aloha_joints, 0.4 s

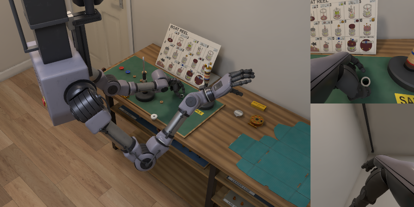R joints 26 14 111 138 30 -136, 684 -318 495, 92 -36 -18, 16 -9 98, 96, tips 15 -12 123, 26 105 124, 5 106 125, -16 106 122, -40 102 103. L joints 33 -5 45 -19 -37 67, 701 221 39, 31 -39 -87, -72 -69 6, 26, tips 15 -18 124, 23 -75 126, 5 -43 74, -11 -40 66, -27 -37 59. Torso joints 491. Base. Camera -134 -1170 1369, 32 68 -66, 90 -44 -1
[0.582, -0.086, 0.785, -0.324, -0.641, 1.161, 0.27, 0.015, -0.018, 0.124, 0.023, -0.075, 0.126, 0.005, -0.043, 0.074, -0.011, -0.040, 0.066, -0.027, -0.037, 0.059, 0.451, 0.250, 1.929, 2.406, 0.527, -2.369, 1.00, 0.015, -0.012, 0.123, 0.026, 0.105, 0.124, 0.005, 0.106, 0.125, -0.016, 0.106, 0.122, -0.040, 0.102, 0.103, 0.491, 0.000, 0.000, 0.000]

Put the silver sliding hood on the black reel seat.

[0.599, -0.084, 0.709, -0.352, -0.584, 1.197, 0.15, 0.015, -0.026, 0.123, 0.022, -0.068, 0.124, 0.005, -0.044, 0.073, -0.011, -0.040, 0.065, -0.027, -0.037, 0.059, 0.451, 0.250, 1.929, 2.407, 0.527, -2.369, 1.00, 0.015, -0.012, 0.123, 0.026, 0.105, 0.124, 0.005, 0.106, 0.125, -0.016, 0.106, 0.122, -0.040, 0.102, 0.103, 0.491, 0.000, 0.000, 0.000]
